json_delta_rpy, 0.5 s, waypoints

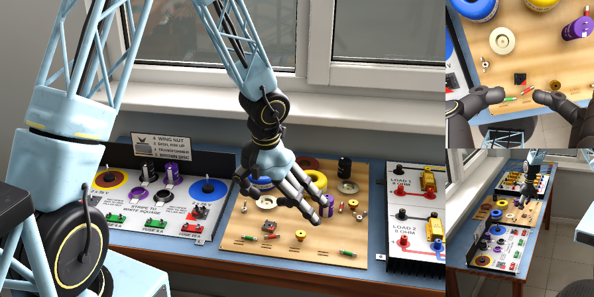R 608 -86 86, 14 2 -99, 2 -100 -2, 41, tips 0 -34 158, 30 124 158, 0 30 160, -30 125 156. Base. Camera -294 -512 841, 73 44 -52, 49 -87 -4

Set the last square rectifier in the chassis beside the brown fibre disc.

{"arm": {"position": {"x": 2.5, "y": -0.9, "z": -22.6}, "rotation": {"roll": -0.5, "pitch": -0.3, "yaw": 3.0}, "grip": 0.26, "thumb": {"thumb_x": 0.0, "thumb_y": 1.7, "thumb_z": -1.4}, "index": {"index_x": 0.0, "index_y": 2.2, "index_z": -1.5}, "middle": {"middle_x": 0.0, "middle_y": 1.0, "middle_z": 0.0}, "ring": {"ring_x": 0.0, "ring_y": 0.0, "ring_z": 1.0}}}
